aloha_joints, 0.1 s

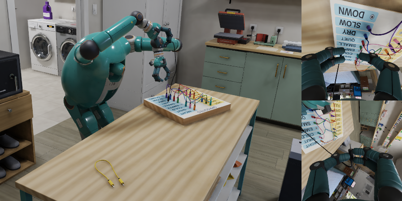R joints 116 74 -47 112 98 -61 5, 523 -44 420, 50 68 -53, 9 57 82, 5, tips 0 -13 130, 12 10 131, -12 10 131. L joints 110 47 -61 116 79 -96 -13, 473 23 170, 31 -8 -95, 24 97 0, 29, tips 0 24 130, 12 -23 130, -12 -23 130. Torso joints 396. Base. Camera 1252 -1552 705, -45 82 -35, 87 50 6
[1.919, 0.825, -1.062, 2.024, 1.385, -1.684, -0.226, 0.23, 0.000, 0.024, 0.130, 0.012, -0.023, 0.130, -0.012, -0.023, 0.130, 2.026, 1.287, -0.814, 1.950, 1.707, -1.063, 0.094, 0.04, 0.000, -0.013, 0.130, 0.012, 0.010, 0.131, -0.012, 0.010, 0.131, 0.396, 0.000, 0.000, 0.000]

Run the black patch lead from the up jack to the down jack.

[1.874, 0.781, -1.133, 2.020, 1.269, -1.598, -0.262, 0.23, 0.000, 0.024, 0.130, 0.012, -0.023, 0.130, -0.012, -0.023, 0.130, 2.008, 1.269, -0.833, 1.997, 1.642, -1.029, 0.151, 0.00, 0.000, 0.003, 0.117, 0.012, -0.002, 0.125, -0.012, -0.003, 0.123, 0.394, 0.000, 0.000, 0.000]
